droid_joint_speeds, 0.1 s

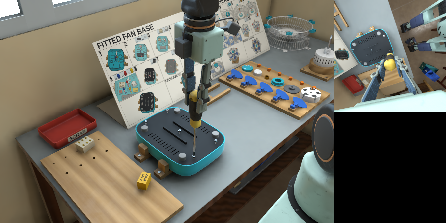R joints 46 4 42 125 -3 52 98, 377 -34 1035, 0 0 -100, -98 18 0, 31. Torso joints 371. Base. Camera -25 461 1469, 57 -57 -59, -71 -70 -1

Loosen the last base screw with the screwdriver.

[-0.07, 0.02, -0.03, 0.07, -0.07, -0.11, 0.30, 0.84, 0.000, 0.000, 0.000, 0.00]
